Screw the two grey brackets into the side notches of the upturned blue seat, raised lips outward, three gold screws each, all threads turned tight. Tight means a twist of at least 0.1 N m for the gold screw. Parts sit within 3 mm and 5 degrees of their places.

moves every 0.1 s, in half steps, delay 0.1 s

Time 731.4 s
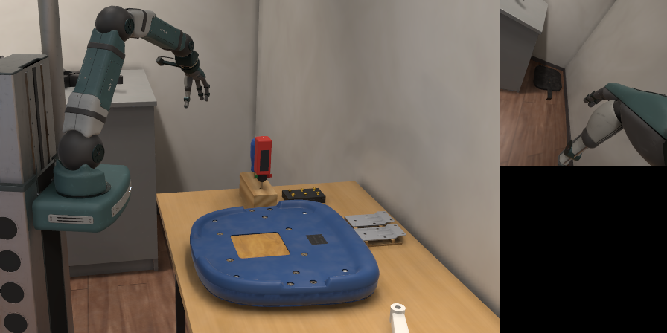C520 R454635791500600500542500591096t515488623i521606624m504606625e410559686

hold
R500494500
R500482500e500482500
R500464500e500464500
R500450500e499452498
R500446500e499454498
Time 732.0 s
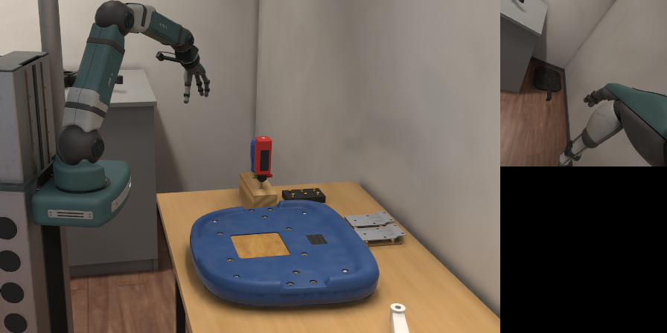C520 R454629791500600500542500591096t515488623i521606624m504606625e410553686

R500450500e499456498
R499454498e499456498
R501458497e500456500
R502464499e501456502
R500478500e502466504
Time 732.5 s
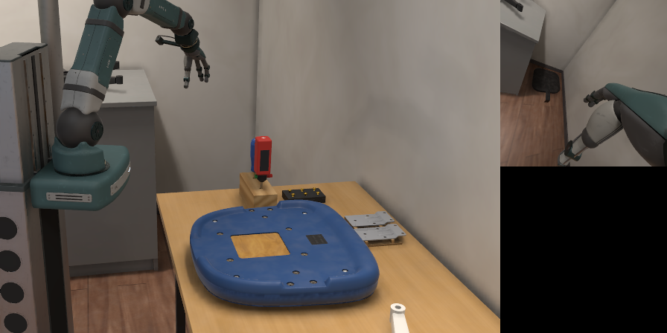C520 R455618791500600500542500591096t515488623i521606624m504606625e410544686

hold
hold
hold
hold
hold
R530500465500508500500
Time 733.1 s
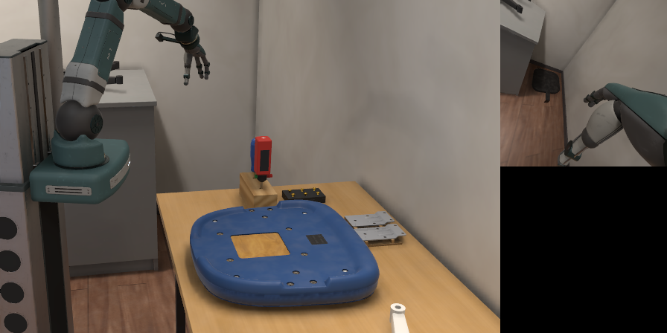C520 R454616791500600500542500591096t515488623i521606624m504606625e410539686

R558502432500516500500
R573502411500520500500
R573502411500520500500
R574504413500520500500
R574504411500520500500
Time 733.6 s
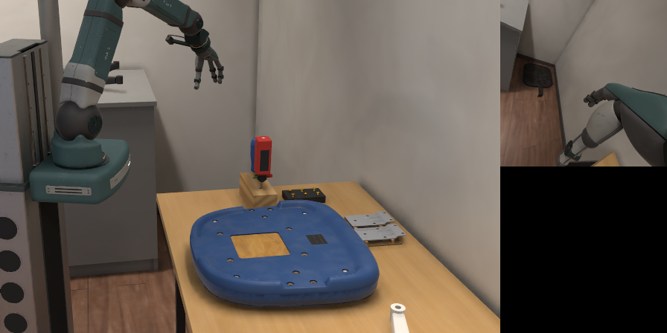C520 R469617774500600500555500584096t515488623i521606624m504606625e411535676

R573502407500522500500
R569502404498522501500
R563504401498522501500
R559504398499522498500
R554502396499522498500
